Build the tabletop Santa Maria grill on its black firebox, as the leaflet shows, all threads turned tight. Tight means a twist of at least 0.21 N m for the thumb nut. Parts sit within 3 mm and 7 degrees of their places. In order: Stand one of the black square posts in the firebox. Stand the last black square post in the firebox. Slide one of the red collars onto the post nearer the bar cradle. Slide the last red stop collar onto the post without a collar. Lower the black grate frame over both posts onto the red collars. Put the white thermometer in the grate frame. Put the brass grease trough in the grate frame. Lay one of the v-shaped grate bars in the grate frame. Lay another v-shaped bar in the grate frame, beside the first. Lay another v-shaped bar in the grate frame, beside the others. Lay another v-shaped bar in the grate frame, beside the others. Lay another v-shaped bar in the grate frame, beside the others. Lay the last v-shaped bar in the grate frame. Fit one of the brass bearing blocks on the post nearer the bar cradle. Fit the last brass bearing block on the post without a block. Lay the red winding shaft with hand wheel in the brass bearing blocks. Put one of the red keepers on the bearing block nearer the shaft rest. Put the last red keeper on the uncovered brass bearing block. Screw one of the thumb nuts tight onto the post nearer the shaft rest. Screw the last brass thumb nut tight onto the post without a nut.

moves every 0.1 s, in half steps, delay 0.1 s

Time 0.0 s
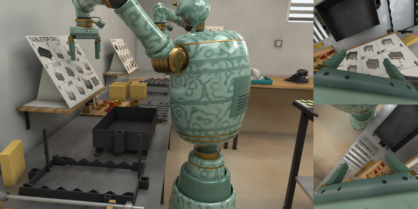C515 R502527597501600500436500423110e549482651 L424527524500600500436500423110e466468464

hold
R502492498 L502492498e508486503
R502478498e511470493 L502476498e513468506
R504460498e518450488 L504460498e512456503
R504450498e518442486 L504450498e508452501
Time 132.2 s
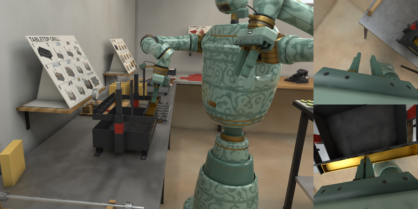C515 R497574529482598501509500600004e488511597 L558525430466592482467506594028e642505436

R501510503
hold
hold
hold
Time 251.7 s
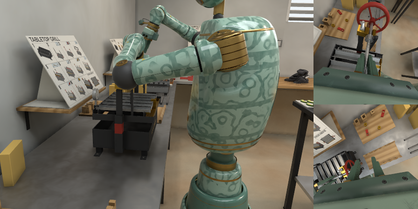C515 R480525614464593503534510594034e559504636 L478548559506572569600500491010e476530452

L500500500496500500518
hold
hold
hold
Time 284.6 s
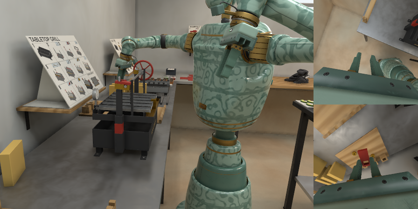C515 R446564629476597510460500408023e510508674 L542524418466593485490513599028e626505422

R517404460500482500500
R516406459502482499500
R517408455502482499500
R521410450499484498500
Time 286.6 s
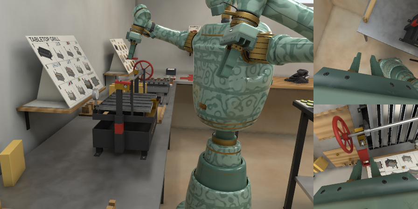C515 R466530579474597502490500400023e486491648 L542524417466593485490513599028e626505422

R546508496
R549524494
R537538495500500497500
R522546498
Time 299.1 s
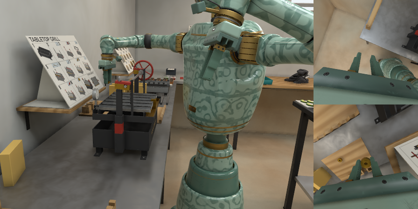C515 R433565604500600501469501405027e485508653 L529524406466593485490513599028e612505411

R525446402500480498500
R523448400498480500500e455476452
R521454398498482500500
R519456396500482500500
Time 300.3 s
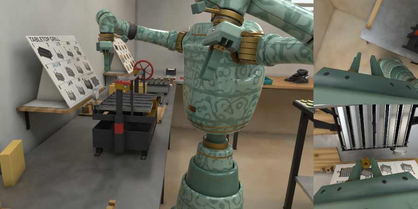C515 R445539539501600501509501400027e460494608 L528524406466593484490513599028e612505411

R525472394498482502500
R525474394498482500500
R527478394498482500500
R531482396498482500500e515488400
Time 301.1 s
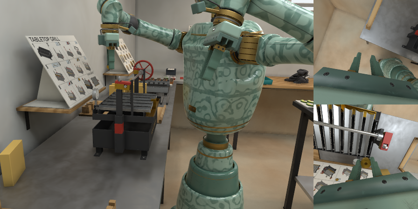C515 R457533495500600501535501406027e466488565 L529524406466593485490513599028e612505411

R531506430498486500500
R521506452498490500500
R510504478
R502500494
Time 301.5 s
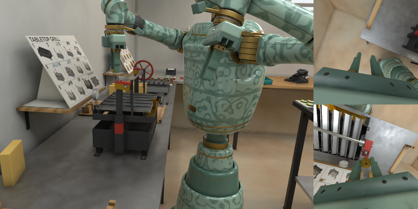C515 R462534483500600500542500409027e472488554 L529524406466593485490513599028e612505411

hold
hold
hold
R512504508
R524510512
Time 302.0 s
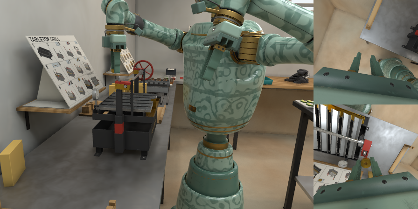C515 R462534484500600500542500409027e471488555 L529524406466593485490513599028e612505411

R520512510
R510512506
R500512502
R496512500
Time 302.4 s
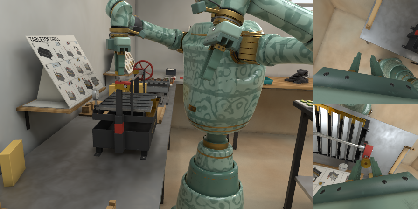C515 R466536485500600500542500409027e470490556 L529524406466593485490513599028e612505411

R498512500
R502512500
hold
R502502502
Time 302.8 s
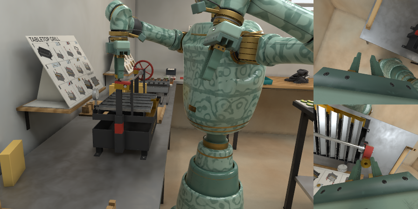C515 R465539485500600500542500409027e470492556 L529524406466593485490513599028e612505411

hold
hold
R500498500
R500500500
R500508500
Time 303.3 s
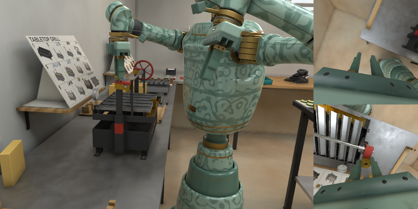C515 R465539485500600500542500409027e470492556 L529524406466593485490513599028e612505411

R500510502
R500506502
hold
hold
R500506500500546500500
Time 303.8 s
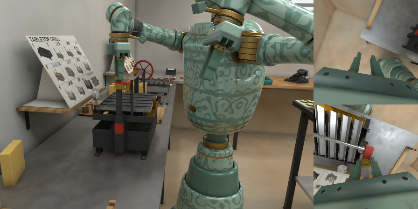C515 R465540485500600500542500409027e469492557 L529524406466593485490513599028e612505411

R502508500500592500500
R502508500500612498500e496526496
R500508500500612498500e496530498
R500508500500612498500
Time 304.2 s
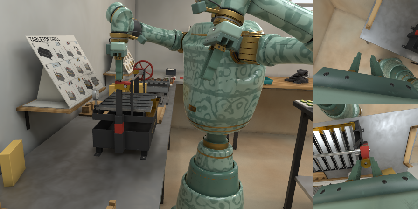C515 R465540485500600500481500402027e469496556 L529524406466593485490513599028e612505411

R500508500500614498500
R502508500500614498500
R502508502500614498500
R502508502500612498500e498528498
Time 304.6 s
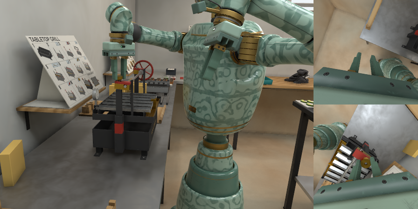C515 R465540485500600500415500447027e469498555 L529524406466593485490513599028e612505411

R502508502500614498500
R502506502500614498500
R502506502500614498500e500508498
R502506502500614498500
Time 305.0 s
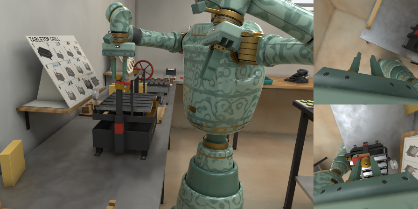C515 R465540485499600500403499526027e469501555 L529524406466593485490513599028e612505411

R502506502500614498500e500502500
R502506502500614498500e500498500
R502506502500614498500
R502506502500612498500e498504504
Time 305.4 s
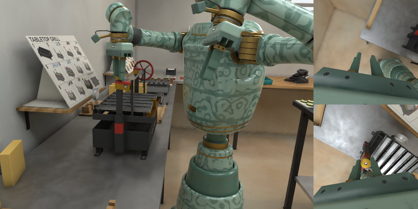C515 R465540485499600500454500589027e469501555 L529524406466593485490513599028e612505411

R502506500500612498500
R500506500500614498500e500506502
R502506500498614498500e498504504
R502506502498614498500
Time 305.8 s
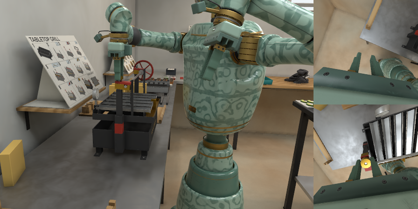C515 R465540485500600500533500594027e469501555 L529524406466593485490513599028e612505411

R502506502500614498500e498504504
R502506500500614498500
R502506500500614498500e500504500
R502506500500614498500e500500502
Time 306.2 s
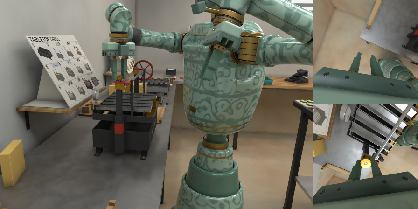C515 R465540485500600500592500539027e469502555 L529524406466593485490513599028e612505411

R502506500500612498500
R502506500500612498500
R502506500500608498511
R502506500500570498500
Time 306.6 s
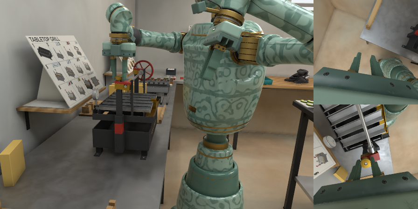C515 R465540485499600500592501460030e469503554 L529524406466593485490513599028e612505411

hold
hold
R500498502500492500500
R500498502500456500500
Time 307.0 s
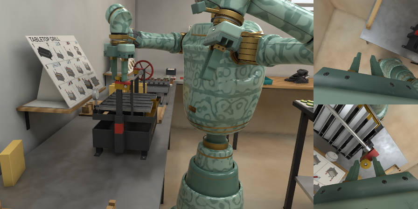C515 R465541485500600500582500443038e469504554 L529524406466593485490513599028e612505411

R500498502500418500500
R500498500500398500500
R500498500498392500500
R500498500498392500500
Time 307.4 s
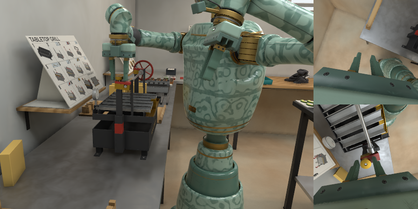C515 R465541485500600500600500498038e469500555 L529524406466593485490513599028e612505411

R500498500500392502500
R500498500500392502500
R500498500500394500500
R500498502500394500500
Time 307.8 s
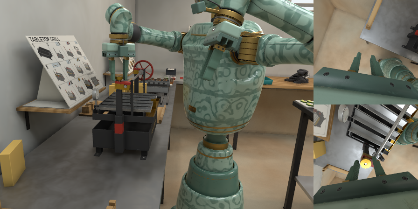C515 R465541485500600500572500569038e469496556 L529524406466593485490513599028e612505411

R500498502500392502500e500490502
R502498500500392502500
R500498500500392500500
R500496500500392500500
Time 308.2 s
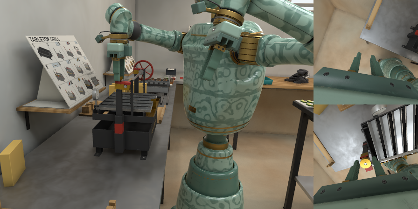C515 R465541485500600500502500600038e469493556 L529524406466593485490513599028e612505411

R500498500500394500500
R502498500500394502500
R502498500500392502500
R502498502500392500500
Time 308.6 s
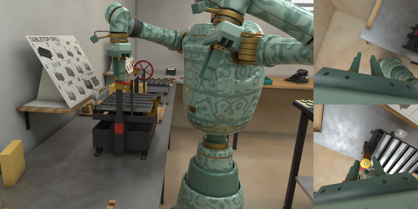C515 R465540485500600500431500572038e470490556 L529524406466593485490513599028e612505411

R500498502500394500500
R500498502500394500500
R500498500500392502500
R500498500500392502500
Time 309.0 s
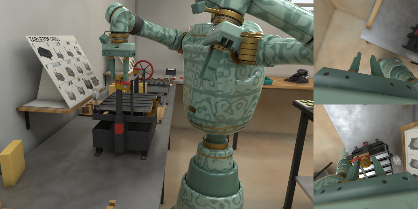C515 R465540485500600500400500502038e471487557 L529524406466593485490513599028e612505411

R500498500502394500500
R500498502502394500500
R502498500500394500500e500498502
R502498500500392500500
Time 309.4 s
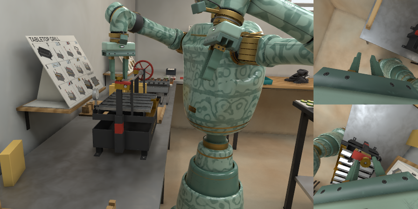C515 R465540485500600500428500431038e471486557 L529524406466593485490513599028e612505411

R500498502500392502500
R500498502500392502500
R500498500502400500500
R500500500502436500500
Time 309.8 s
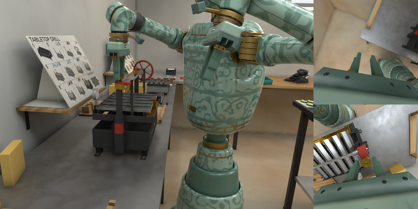C515 R465540485500600500497500400038e472484557 L529524406466593485490513599028e612505411

R502498500500476500500
hold
R500498502
R500500502500500500462
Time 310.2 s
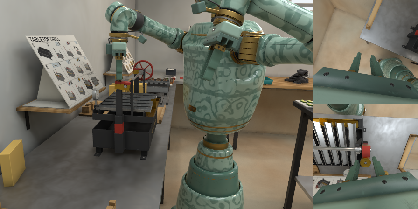C515 R465540485500600500517500401038e472484557 L529524406466593485490513599028e612505411

hold
hold
hold
R500500500500508500500
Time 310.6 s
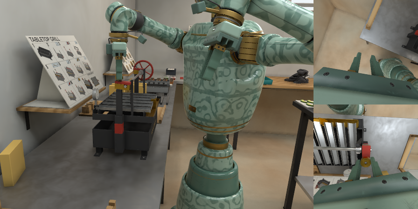C515 R465540485500600500517500401029e472484557 L529524406466593485490513599028e612505411

R500500500500544500500
R502500500500584500500
R502500502498602500500
R502500502498606500500
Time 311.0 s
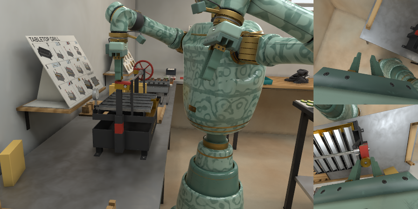C515 R465540485500600500476500403029e472484557 L529524406466593485490513599028e612505411

R500500500498608498500e494516500
R500500500500606498500
R500498500500606498500
R502498500500608500500
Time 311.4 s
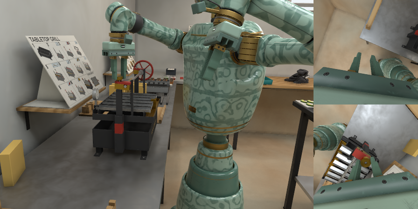C515 R465540485500600500415500448029e471487556 L528524406466593485490513599028e612505411

R502498502498608500500
R502498502498608500500
R502498502498606498500
R502498500500606498500
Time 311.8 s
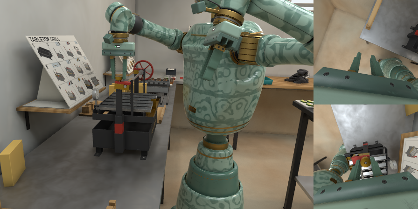C515 R465540485500600500403500524029e470488557 L528524406466593485490513599028e612505411

R502498500500606498500e498516498
R502500500500608500500
R502500502498608500500
R502500502498606500500
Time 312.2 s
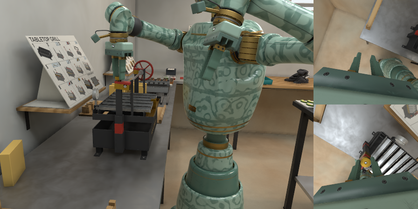C515 R465540485500600500448500585028e470491556 L528524406466593485490513599028e613504411

R502500500498606498500
R500498500500606498500
R500500500500608500500e498520494
R502500500500608500500
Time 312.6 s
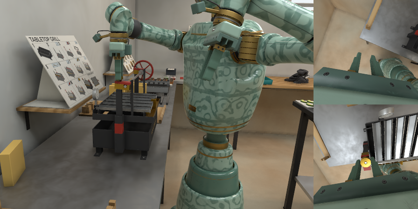C515 R465540485500600500523500597028e469494556 L529524406466593485490513599028e612505411

R502498502500606500500
R502500502498608500500
R502500502498608500500
R502500502500608498500
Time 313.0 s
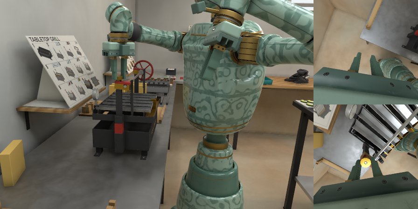C515 R465540485500600500585501552028e469498556 L529524406466593485490513599028e612505411

R502500500500606498500
R502500502500608498500
R502500502500606498500e500524496
R502500502500600498510
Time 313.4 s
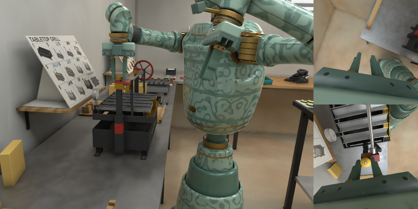C515 R465540485500600500597500477028e469501555 L528524406466593485490513599028e612505411

R502500500500564500500
hold
hold
R500498502500492500500
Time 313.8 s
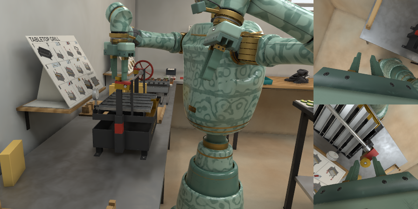C515 R465540485500600500581501442038e469503554 L529524406466593485490513599028e612505411

R500498502500456500500
R500498502500416500500
R500498500500398500500
R500500500500394500500
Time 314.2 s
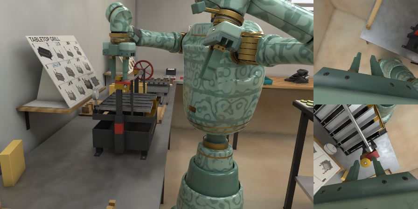C515 R465540485500600500598500479038e469500555 L529524406466593485490513599028e612505411

R502500500500394500500
R502498502500392500500
R500498502500392500500
R500498500500394500500
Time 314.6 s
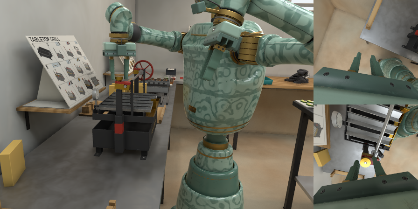C515 R465540485500600500584500554038e469496556 L529524406466593485490513599028e612505411

R500498500500394502500e502488498
R500498500500394502500
R502500502500392500500
R500500502500394500500
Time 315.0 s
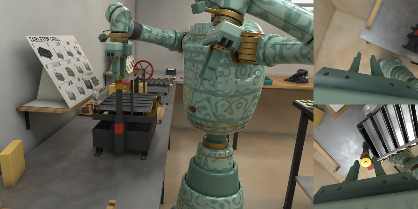C515 R465540485500600500521500598038e469493556 L529524406466593485490513599028e612505411

R500498500500394500500
R500498500500394502500
R500498500500392502500
R500500502500392500500
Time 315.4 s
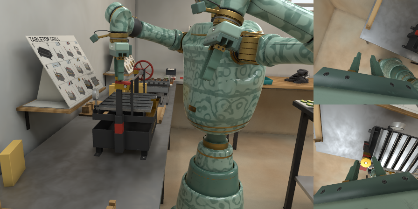C515 R465540485500600500446500584038e470490556 L529524406466593485490513599028e612505411

R500498502500394500500
R500498500500394500500e502494500
R502500500500392502500
R502500500500392502500
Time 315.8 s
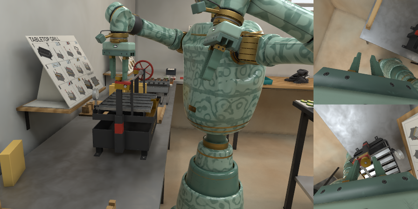C515 R465540485500600500402500522038e471488557 L529524406466593485490513599028e612505411

R500498502500392500500
R500498502502394500500
R500498500502394500500
R500498500500394500500
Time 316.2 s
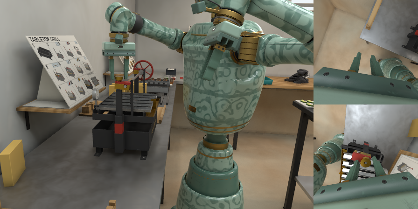C515 R465540485500600501416500446038e471486556 L529524406466593485490513599028e612505411

R500498500500392500500
R502500502500392502500
R502500500500392502500
R500500500500400500500
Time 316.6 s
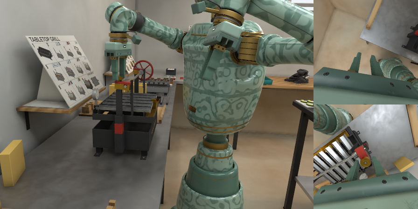C515 R465540485500600500479500402038e472484557 L529524406466593485490513599028e612505411

R500498500502438500500
R500498502500476500500
hold
hold
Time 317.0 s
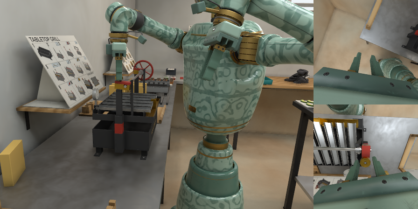C515 R465540485500600500517500402038e472483557 L529524406466593485490513599028e612505411

R500500500500502500462
hold
hold
hold
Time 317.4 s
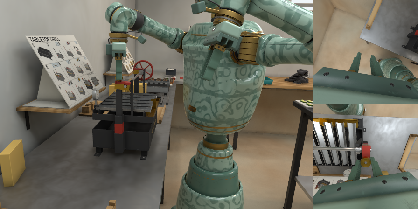C515 R465540485500600500517500401029e472483557 L529524406466593485490513599028e612505411

R502500500500506500500
R502500500500544500500e498506502
R502500500500584500500
R502500502500602500500
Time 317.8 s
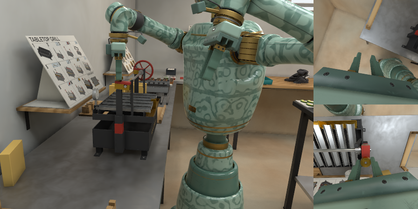C515 R465540485500600500495500400029e472484557 L528524406466593485490513599028e612505411

R502500502500606498500
R502500502498606498500
R500500500498608498500e494514500
R500500500500608498500
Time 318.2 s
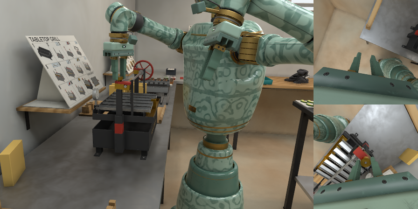C515 R465540485500600500427500432029e471486557 L529524406466593485490513599028e612505411

R502500500500608500500
R502500500500608500500
R502500500498606498500
R502500500498606498500e494518502
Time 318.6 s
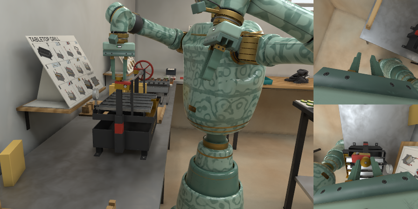C515 R465540485500600500400500504029e471488557 L529524406466593485490513599028e612505411

R502500502500608498500
R502498500500606498500
R502498500500606498500
R502498500498606500500
